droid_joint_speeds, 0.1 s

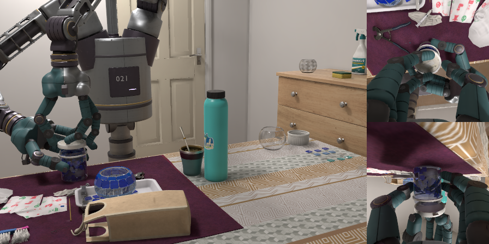R joints 92 103 70 92 -55 33 -172, 698 -330 63, 64 64 -41, -71 71 0, 77, tips 0 -55 232, 37 49 235, 0 50 235, -37 80 235. L joints -35 84 -3 58 -17 51 127, 694 -328 141, 1 -1 -100, -16 -99 1, 88, tips 0 58 232, 37 7 220, 0 -59 235, -37 7 220. Torso joints 238. Camera 1967 -456 473, -90 37 -23, 39 92 -2

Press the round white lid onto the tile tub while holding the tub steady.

[0.00, 0.00, 0.00, 0.00, 0.00, 0.00, 0.00, 0.69, 0.000, 0.000, 0.000, 0.000, 0.000, 0.000, 0.000, 0.000, 0.000, 0.000, 0.000, 0.000, 0.03, 0.11, 0.00, -0.19, 0.01, 0.08, -0.04, 0.64, 0.000, 0.000, 0.000, 0.000, 0.000, 0.000, 0.000, 0.000, 0.000, 0.000, 0.000, 0.000, 0.000]
